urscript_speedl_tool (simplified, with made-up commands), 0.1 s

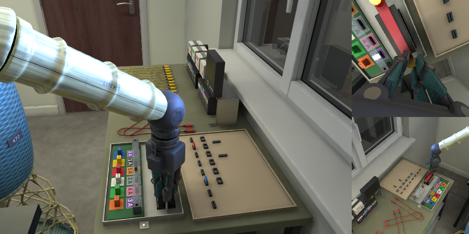R -23 529 526, 0 100 0, 82 0 -57, 16. Base. Camera 620, 0 51 86, 100 0 0

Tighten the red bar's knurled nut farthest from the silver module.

speedl(in_tool([-0.003, -0.004, -0.005, 0.01, 0.00, 2.10]), a=5)
rq_move(255)
set_base([0.000, 0.000, 0.00])
